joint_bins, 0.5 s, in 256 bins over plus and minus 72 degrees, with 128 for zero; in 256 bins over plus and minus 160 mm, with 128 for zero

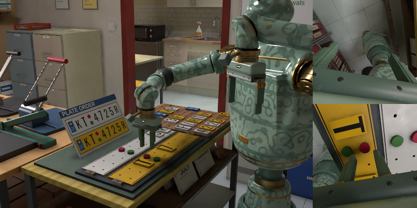R joints 75 34 -79 94 -142 109 -12, 490 -162 86, 0 1 -100, 57 -82 0, 37. L joints 138 59 -107 119 160 -121 100, 365 266 357, 0 0 -100, 0 -100 0, 110. Torso joints 373. Base. Camera 946 1026 629, -37 -89 -28, -92 39 -1

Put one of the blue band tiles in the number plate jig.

128 127 128 127 128 128 128 86 128 128 128 127 128 128 127 255 128 134 132 128
